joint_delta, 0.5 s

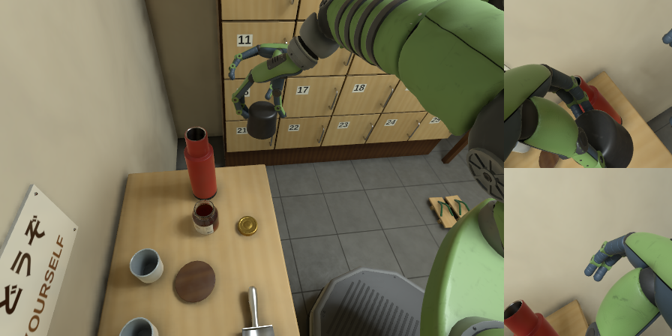R joints -9 46 -14 79 86 42 -58, 806 -45 287, 0 85 -53, 98 9 15, 104, tips 15 -18 143, 23 101 144, 6 101 144. L joints -17 41 21 81 110 -75 -84, 696 39 306, 0 0 -100, -78 -63 0, 73, tips 15 0 146, 23 -88 144, 6 -87 144. Torso joints 478. Camera 434 467 720, 35 -51 -78, -79 -61 5

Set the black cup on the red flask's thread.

R463584554504639419360499t500500500i500500500 L502599449210530339476485t504465503i497529495m500517497
